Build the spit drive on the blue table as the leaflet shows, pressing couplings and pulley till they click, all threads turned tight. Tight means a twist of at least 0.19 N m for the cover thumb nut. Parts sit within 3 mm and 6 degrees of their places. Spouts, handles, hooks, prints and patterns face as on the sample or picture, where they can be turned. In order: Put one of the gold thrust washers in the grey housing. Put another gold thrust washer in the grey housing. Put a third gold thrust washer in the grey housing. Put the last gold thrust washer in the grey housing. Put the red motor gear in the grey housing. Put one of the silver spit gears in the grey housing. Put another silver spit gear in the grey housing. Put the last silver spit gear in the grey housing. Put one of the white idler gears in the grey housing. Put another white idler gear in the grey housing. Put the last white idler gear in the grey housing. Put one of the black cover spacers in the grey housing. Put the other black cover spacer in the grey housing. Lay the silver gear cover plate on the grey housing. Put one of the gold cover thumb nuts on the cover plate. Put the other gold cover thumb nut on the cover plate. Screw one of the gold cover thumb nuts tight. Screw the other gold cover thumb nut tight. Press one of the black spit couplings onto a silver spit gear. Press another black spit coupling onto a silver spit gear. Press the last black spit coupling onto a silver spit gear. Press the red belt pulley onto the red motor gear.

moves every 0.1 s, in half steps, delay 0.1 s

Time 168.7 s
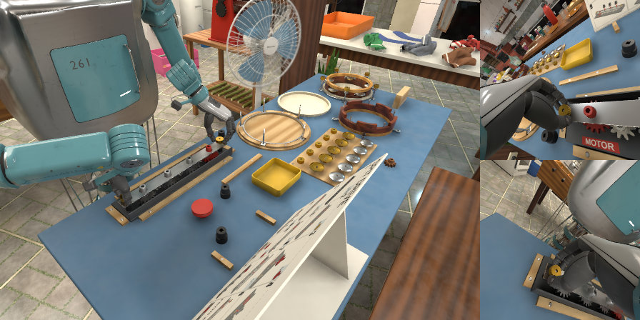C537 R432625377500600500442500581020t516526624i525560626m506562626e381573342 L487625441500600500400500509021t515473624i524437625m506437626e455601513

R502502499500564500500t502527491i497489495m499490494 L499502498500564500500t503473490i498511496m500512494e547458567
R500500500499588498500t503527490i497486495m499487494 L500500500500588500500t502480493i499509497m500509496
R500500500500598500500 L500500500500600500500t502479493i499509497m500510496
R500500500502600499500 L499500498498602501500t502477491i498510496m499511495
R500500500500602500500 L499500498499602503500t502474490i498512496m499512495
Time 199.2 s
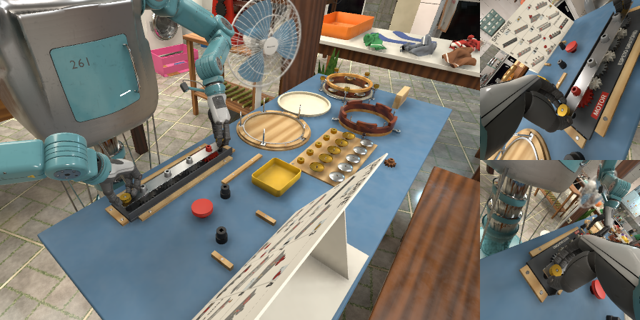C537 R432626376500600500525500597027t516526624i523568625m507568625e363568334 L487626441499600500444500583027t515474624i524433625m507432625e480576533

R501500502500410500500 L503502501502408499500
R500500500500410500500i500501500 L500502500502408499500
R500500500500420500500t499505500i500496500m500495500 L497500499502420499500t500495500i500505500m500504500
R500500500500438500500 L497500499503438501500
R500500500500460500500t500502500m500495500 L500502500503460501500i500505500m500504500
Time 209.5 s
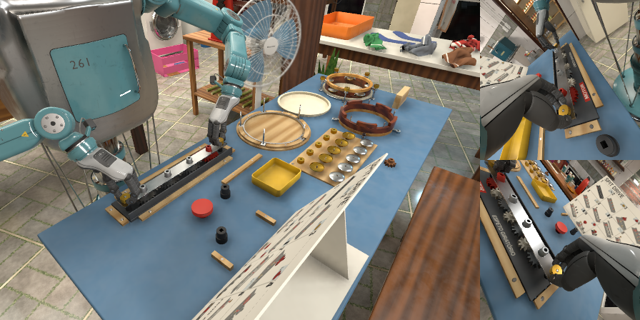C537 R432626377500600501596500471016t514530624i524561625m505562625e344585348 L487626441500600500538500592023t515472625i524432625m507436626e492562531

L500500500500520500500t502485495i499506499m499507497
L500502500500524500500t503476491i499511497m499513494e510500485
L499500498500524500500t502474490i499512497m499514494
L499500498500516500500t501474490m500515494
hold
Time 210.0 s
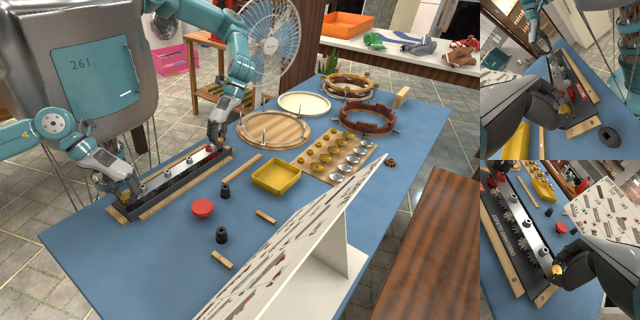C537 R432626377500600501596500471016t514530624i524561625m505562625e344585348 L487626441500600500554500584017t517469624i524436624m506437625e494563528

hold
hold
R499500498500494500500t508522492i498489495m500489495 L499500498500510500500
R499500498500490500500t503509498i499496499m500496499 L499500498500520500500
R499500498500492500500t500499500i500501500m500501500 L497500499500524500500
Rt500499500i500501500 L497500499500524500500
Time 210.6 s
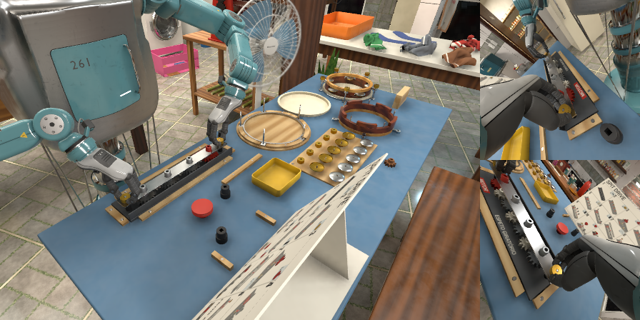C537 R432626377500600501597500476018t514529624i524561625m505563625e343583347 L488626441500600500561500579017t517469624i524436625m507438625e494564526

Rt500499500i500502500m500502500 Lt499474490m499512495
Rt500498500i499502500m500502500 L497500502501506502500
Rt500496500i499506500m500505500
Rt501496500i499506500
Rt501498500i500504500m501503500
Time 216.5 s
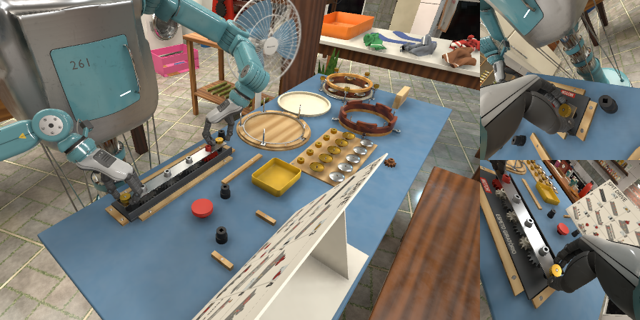C537 R432626376500600500597500476029t515525624i523568626m506569626e343583347 L487626441500600500594500533033t517479624i523431625m506430626e498568513

hold
L502502499
hold
hold
hold
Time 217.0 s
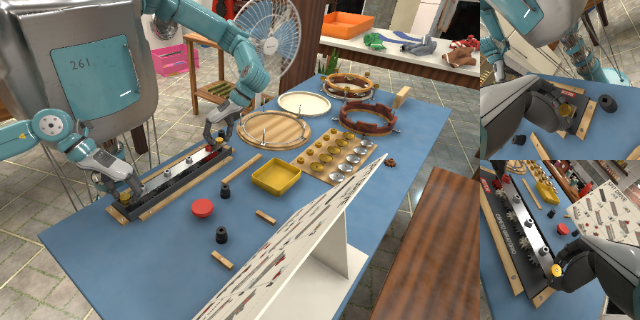C537 R432626376500600500597500476029t515525624i523568626m506569626e343583347 L487626441500600500594500533030t515476624i523431625m506431626e498568513

R500482500 L499484498
R505464502 L500470500500496500500
R532452507498498501500 L500464504500486500500
R563450515 L500470512500474500500
R591462519500498500500 L500476521498466501500
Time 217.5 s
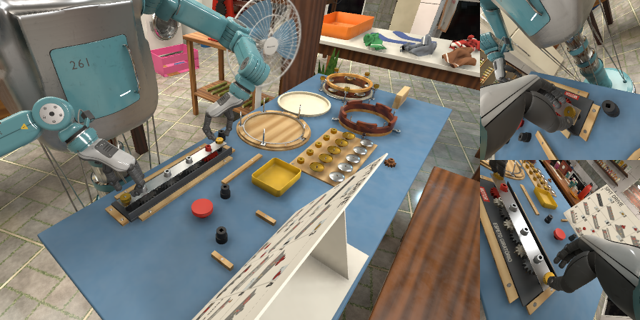C537 R438617378500600500597500477029t515525624i523568626m506569626e353585347 L487620441501600500591499542030t515476624i523431625m506431626e498565517

R605476523500498500500 L501482530498464501500
R612486526500498500500 L501488534500464500500
R612492526500498500500 L502492536500464500500
R612498526499496498500 L502496536500464500500
R613504525e596484535 L500498537500464500500
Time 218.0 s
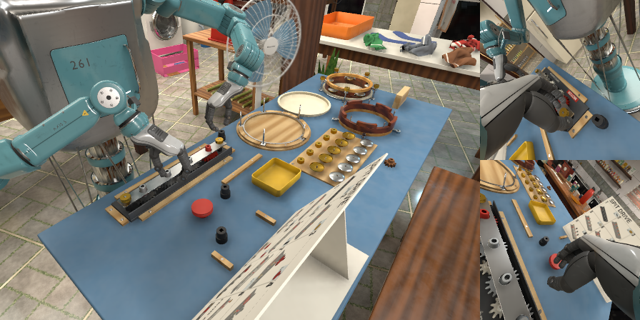C537 R467614384499600500598501479029t515525624i523568626m506569626e382587355 L488617450501600500572499569030t515476624i523431625m506431626e494555533

R613510525501498497500 L500500537501464502500
R608518524502498499500 L500504537498464501500
R585534521 L501510534498464501500
R560546512499498498500 L500516532500464500500
R530544504 L500522521500470500500
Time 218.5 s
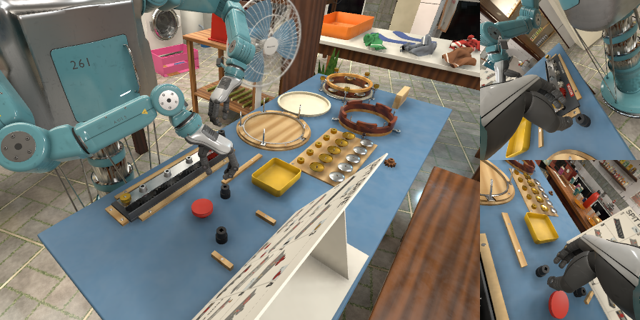C537 R491620390499600500598501481029t515525624i523568626m506569626e401582366 L488618459500600500545500589030t515476624i523431625m506431626e490542544

R509532500 L500526512500478500500
R500520500 L499526503500488500500
R499510498 L501522502
L500514500
L500508500500500500500
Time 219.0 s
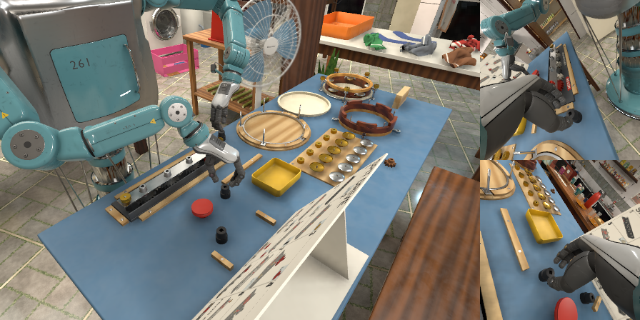C537 R493625390500600500598500482029t515525624i523568626m506569626e401583367 L488624461500600500535500593030t515476624i523431625m506431626e489542544

R500500500
hold
hold
R500506500
R500516500
R501528502
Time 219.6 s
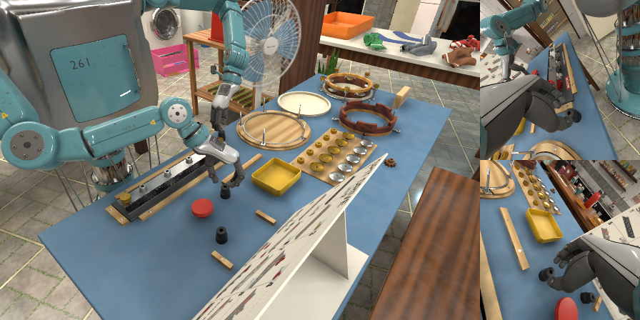C537 R493626390500600500598500482029t515525624i523568626m506569626e401584367 L488625461500600500535500594030t515476624i523431625m506431626e489542544

R501536502t500502500i500497500m500497500
R501530502t500504500i500495500m500494500
R500516500t500504500i500495500
R500506500t500504500i500494500m500494500
Rt500504500i500494500m500494500
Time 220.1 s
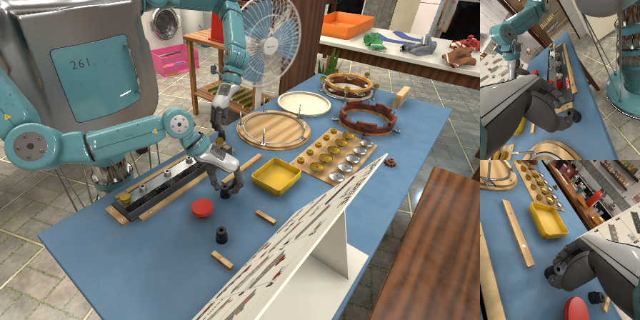C537 R493632390500600500598500482021t515528624i524564626m506564626e400585369 L488625461500600500535500594030t515476624i523431625m506431626e489542544

Rt500501500i500494500m500494500
Rt500503499i500499499m500498499
R500502500t501510497i499497498m500497497
Rt502517495i499495497m499495496
Rm499493496
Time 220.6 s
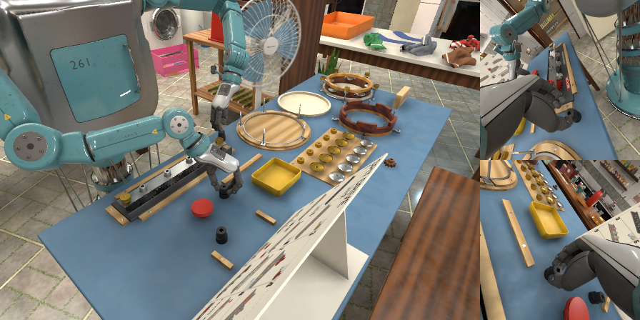C537 R493632390500600500598500481016t515530624i524561625m506561625e400585369 L488625461500600500535500594030t515476624i523431625m506431626e489542544

Rt501515496i499493498
Rm500493498
hold
hold
R500486500500496500500 L500494500
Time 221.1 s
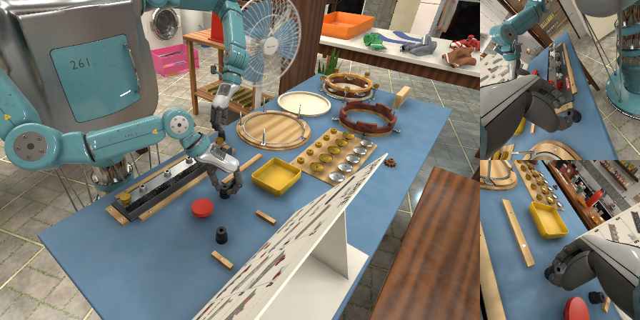C537 R493632390500600500598500481015t515530624i524561625m506561625e400585369 L488625461500600500535500594030t515476624i523431625m506431626e489542544

R498470501500490500500 L500490500
R492450507500478500500 L500496500
R484442516500468500500e497478463 L500504500
R471444530500462500500 L500508500
R458454540500460500500
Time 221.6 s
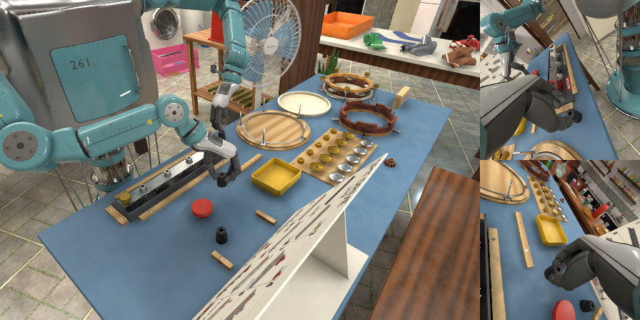C537 R489620394500600500600500503015t515531624i524561625m506561625e400582362 L488624461500600500535500594030t515476624i523431625m506431626e489542544

R449466548500460500500 L500502500
R446476551501460502500
R446484554501460502500
R446488554501460502500
R446494554501460502500
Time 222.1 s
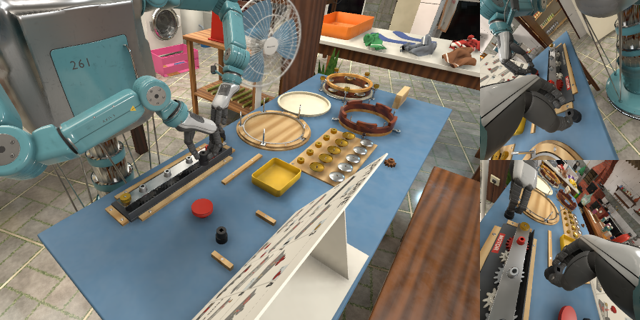C537 R475614407500600500592500539015t515531624i524561625m506561625e395581358 L488625461500600500535500594030t515476624i523431625m506431626e489542544

R448498550501462502500
R460504539501470502500
R474510526500480500500
R487518514500490500500
R494522506
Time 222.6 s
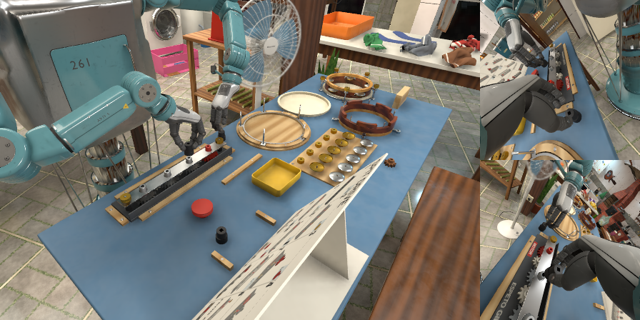C537 R466616416500600499581500559015t515531624i524561625m506561625e393582357 L488625461500600500535500594030t515476624i523431625m506431626e489542544

R500516500
R502508499
hold
hold
R500500500
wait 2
L500502500
R498502501 L500506500
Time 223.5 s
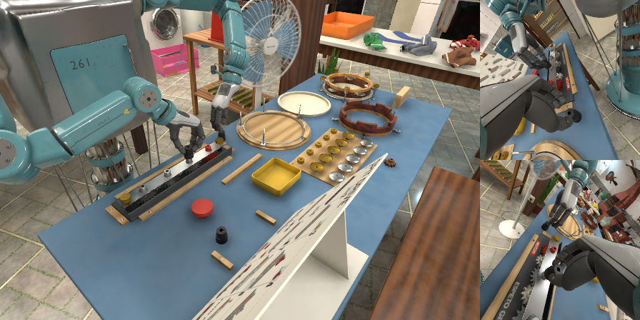C537 R466618416500600500581500559015t515531624i524561625m506561625e392583357 L488625461500600500535500594030t515476624i523431625m506431626e489543544

R498506501 L500510500
R498508501 L500512500
R500510500502500499500 L500512500
R500510500 L501512502500498500500
R499512498502502499500 L501510502
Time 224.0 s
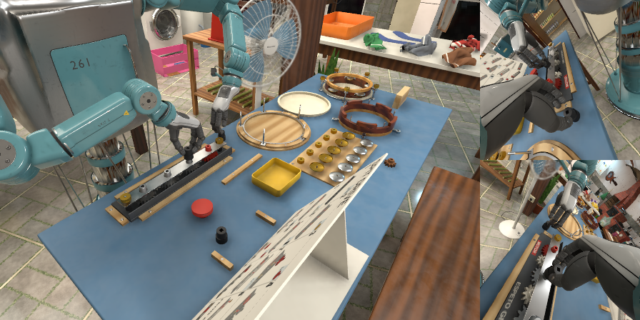C537 R466620416500600500581500559015t515531624i524561625m506561625e391584358 L488627461500600500535500594030t515476624i523431625m506431626e489544544

R499512498 L500510500
R499508498501502497500 L500512500
L500512500
L500510500
L500510500
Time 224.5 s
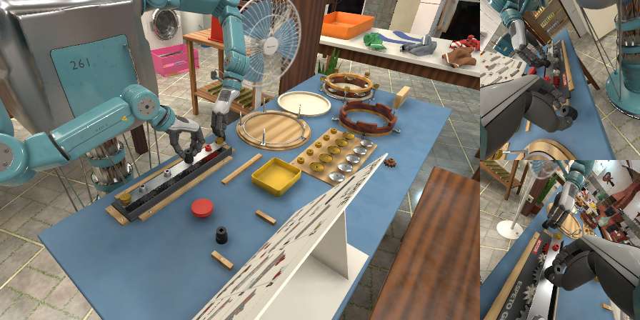C537 R466622416502600501582498558015t515531624i524561625m506561625e390585358 L488630461500600500535500594030t515476624i523431625m506431626e489546543

L501510502t500495500i500504500m500506499
L500508500
L500504500t500495500m500505500
Lt500495500i500504500m501504500
Li500504500m501504500
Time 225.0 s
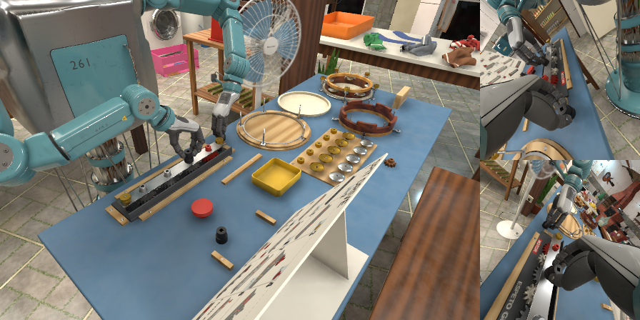C537 R466622416502600501582498558015t515531624i524561625m506561625e390585358 L488632461500600500535500594020t515471624i523435625m506437625e489547543

Lt500501500i500504500m500501500
Lt500496499i500500499m500502499
Lt501489497i500502499m499504498
Lt501483495i499504498m499506497
Lt501484495i499506499m499507497
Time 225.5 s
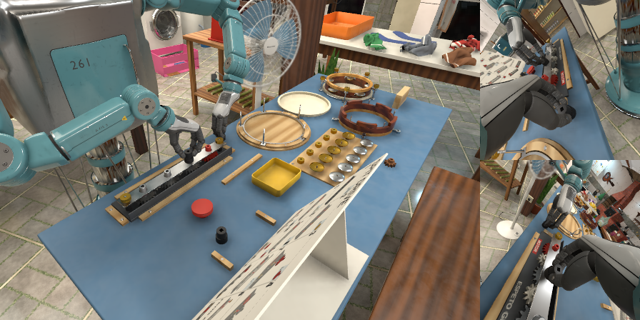C537 R466622416502600501582498558015t515531624i524561625m506561625e390585358 L488632461500600500535500594016t516469624i524436625m506438625e489547543

Li499507498m500508497
hold
Lt500489496i499506498m500507497
Rt501517495i498490497m500491496 Lt500491498i499505499m500505498
R500504500t503527490i497486495m499486494
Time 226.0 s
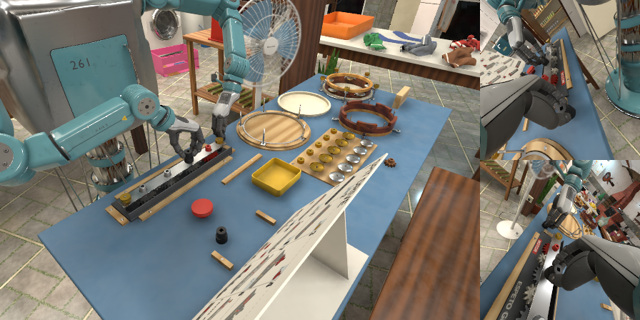C537 R466621416502600501582498558015t515531624i524561625m506561625e390585358 L488632461500600500535500594015t516468624i524437625m506439625e489547543

R500510500t503528489i497485495m499486493 Lt500490497i499504499
R500512500t503529488i497484494m499485493
R500516500i498484494
R500520500
R497524499
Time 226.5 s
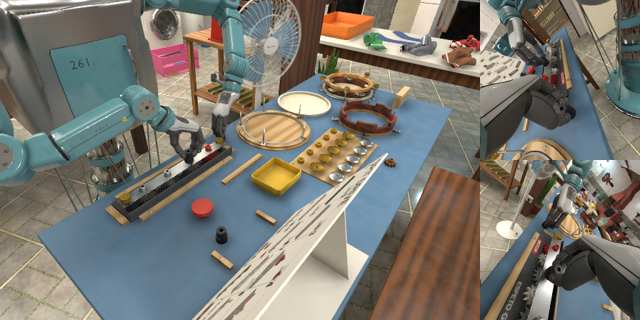C537 R466622416502600501582497558014t515531624i524560625m506560625e389585358 L488632461500600500535500594016t515468624i524437625m506439625e489547543

R497528499
R497532499
R497536499
R496540498
R496544498
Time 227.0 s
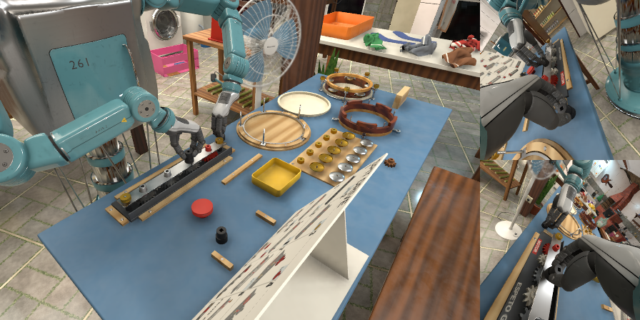C537 R466623417504600502581496558014t515530624i524558625m506559624e389586358 L488632461500600500535500594016t515468624i524437625m506439625e489547543

R502502499500500500500
R502500499
hold
L500500500
hold
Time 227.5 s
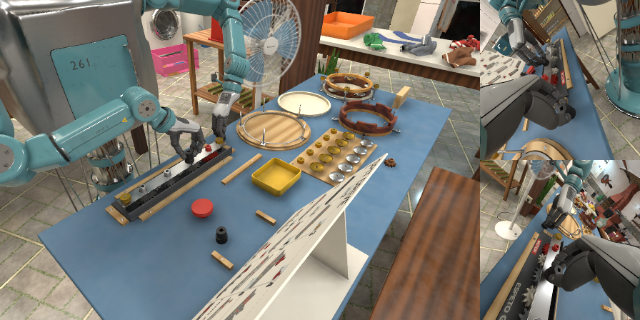C537 R467622417504600502581496558014t515529624i524558625m506559624e389586358 L488632461500600500535500594016t515468624i524437625m506439625e489547543

hold
R502500499499500503500t503529489i497488495m499488494
R502498499500500504500t501513497i499495498m500494498
Rt500499500i501500500m501500500
Rt500499500i500501500m500501500
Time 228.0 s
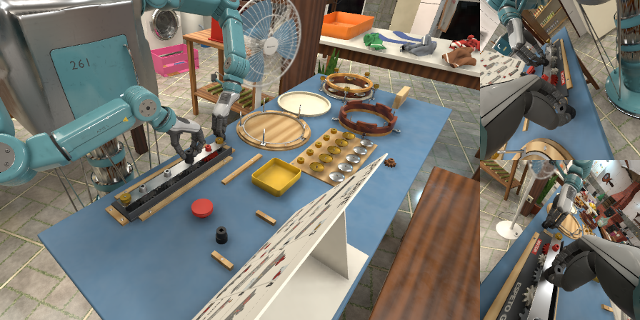C537 R467622417502600501581498558014t515529624i524558625m506559624e390586358 L488632461500600500535500594016t515468624i524437625m506439625e489547543

Rt500499500i500502500m500502500
Rt500499500i499502500m499502500
Rt500497500i500504500m500504500
Rt500496499i500507500m500507500
Ri500507500
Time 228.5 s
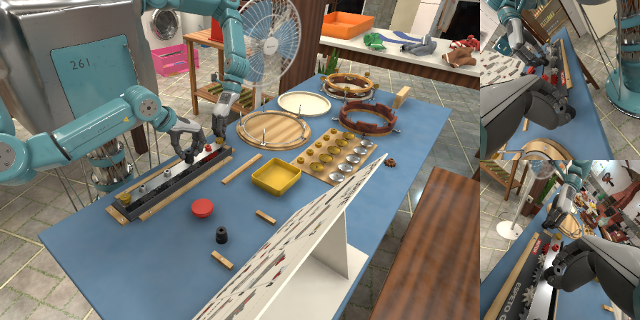C537 R467622417502600502582498558023t515525624i524562625m506563625e390585358 L488632461500600500535500594016t515468624i524437625m506439625e489547543

Rt500501500
hold
R500492500 L500492500
R500476500 L500478500
R502464492498504501500i500501500m500501500 L496456493
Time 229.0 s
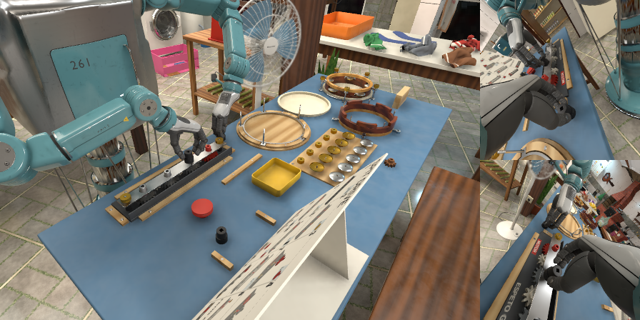C537 R467621417502600502582498558028t515525624i524568625m507568625e391585358 L488631461500600500535500594016t515468624i524437625m506439625e489546543

R509464476498512501500 L491434484500502500500
R520472450500520500500 L481424467
R532482422501528502500 L469428446500502500500
R539490402501532502500 L459442429500502500500
R540494397498536501500 L455458420500502500500
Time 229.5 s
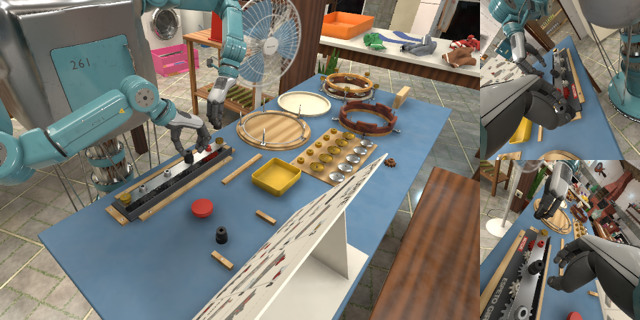C537 R470614407501600501588499547029t515525624i524569625m507569625e391582355 L484615454500600500536500593016t515468624i524437625m506439625e490543543

R540498397498536501500 L452472415500502500500
R542500396500536500500 L450480411498504501500
R542502396500536500500 L448488408
R540506397497536499500 L448494408500502500500
R540510397497536499500 L447498411500502500500
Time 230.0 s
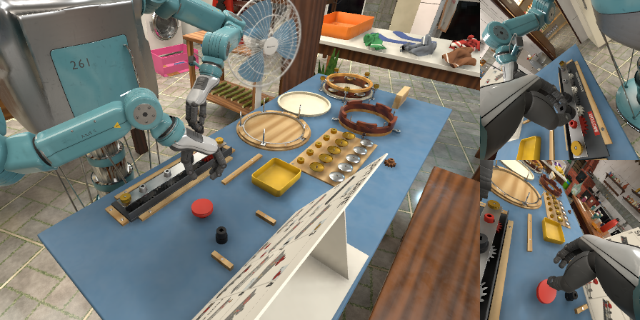C537 R481613379500600501599500516029t515525624i524569625m507569625e391578351 L471608432500600500538500592016t515468624i524437625m506439625e495565524

R540516397500536500500 L447502411
R535526411500532500500 L447506411500502500500
R526540437498526501500 L450514411500504500500t500489497i499506498m500506498
R514544464497518499500 L457526428t501487496i499507498m500507497
R506536487 L470538451t501486496
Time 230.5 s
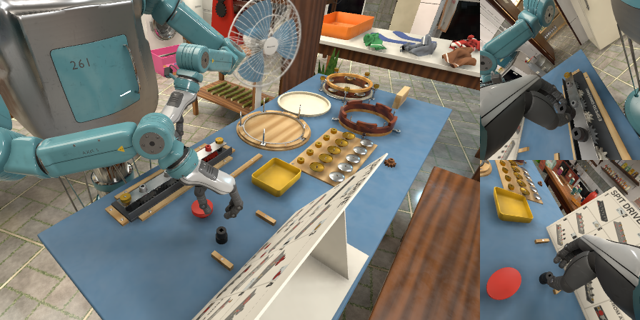C537 R491620355499600501599501484029t515525624i524569625m507569625e395576352 L457610406500600501540499591015t515468624i524437625m506439625e492581490

R502522499 L482540473
R501512502500500500500 L494532490
L499520498i499507498
L501510502
hold
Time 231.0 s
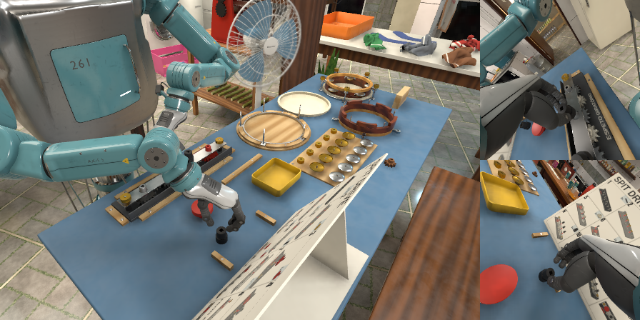C537 R492625354500600500598500482029t515525624i524569625m507569625e395577353 L453618401500600500541500591015t515468624i524437625m507439625e489585488

hold
L500500500
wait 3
R500502500
R500506500 L498502501
R500510500 L498504501
R500512500 L498508501
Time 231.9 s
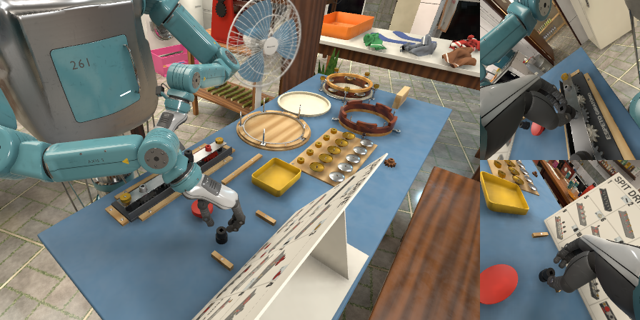C537 R492625354500600500598500482029t515525624i524569625m507569625e395578354 L453618401500600500541500591015t515468624i524437625m507439625e489585488

R500512500 L500510500
R500510500 L500510500498500501500
R500510500 L500510500
R500510500 L503510501497498502500
R500510500 L501508502
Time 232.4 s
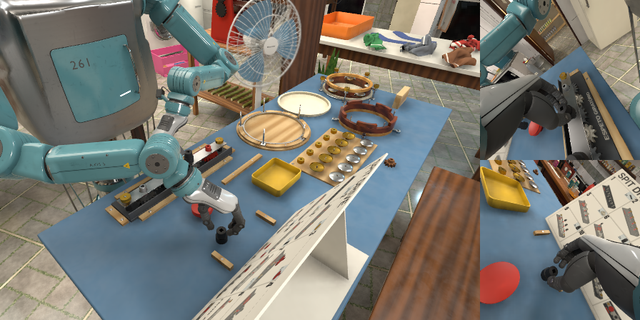C537 R492628354500600500598500482029t515525624i524569625m507569625e395579355 L453621401499600499540501591015t515468624i524437625m507439625e488586490

R500510500
R498512501
R498512501
R500510500t500505500i500496500m500496500
R500506500
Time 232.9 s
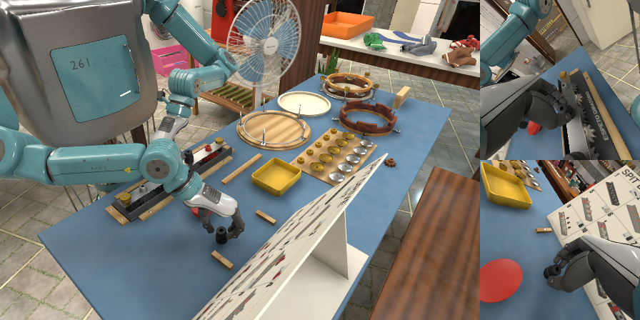C537 R491631354500600500598500483029t515525624i524569625m507569625e395579355 L453622401499600498540502592015t515468624i524437625m507439625e487586490

R500504500t500505500i500496500m500496500
Rt500504500i500496500m500496500
Rt500504500i500496500m500496500
Rt500499500i500496500m500496500
Rt500504499i499499500m500499500
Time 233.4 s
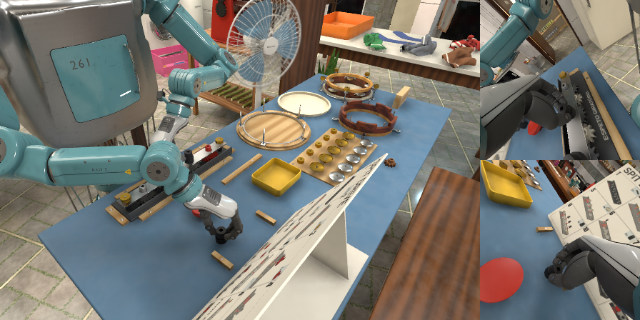C537 R491632354500600500598500483018t515530625i524563625m507563625e395579356 L453621401499600498540502592015t515468624i524437625m507439625e487586490

Rt501510497i499497499m500497498
Rt501517495i499495498m499495497
Ri499494498
Ri499492498m500493498
hold
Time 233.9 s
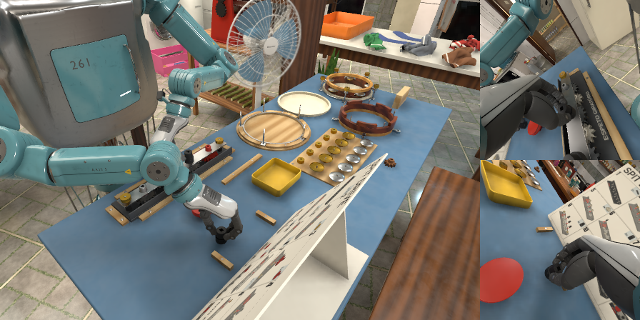C537 R491632354500600500598500483015t515533624i524563625m506562625e395579355 L453621401499600498540502592015t515468624i524437625m507439625e487586490

hold
Lt502483494i498509497m499509496
L502504499t504473489i498514495m499513494
L502510499t504472489m499514494
L500512500t502479492i498512496m500511495
